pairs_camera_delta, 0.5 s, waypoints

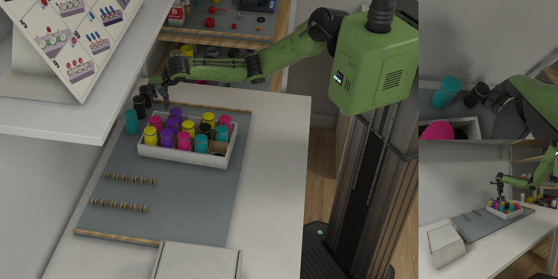R -176 -138 1901, 1 72 69, -64 -53 56, 59, tips 15 10 125, 24 84 126, 6 84 126, -10 40 66. Base. Camera 1293, 0 -75 -66

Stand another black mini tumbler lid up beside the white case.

position x=+0 y=+1 z=-2 rotation rx=-0.1 ry=-0.4 rz=-0.4 grip=-1 thumb thumb_x=+0 thumb_y=+0 thumb_z=+0 index index_x=+0 index_y=+0 index_z=+0 middle middle_x=+0 middle_y=+0 middle_z=+0 ring ring_x=+0 ring_y=+0 ring_z=+0 | base forward=+0 left=+0 turn_left=-2.3
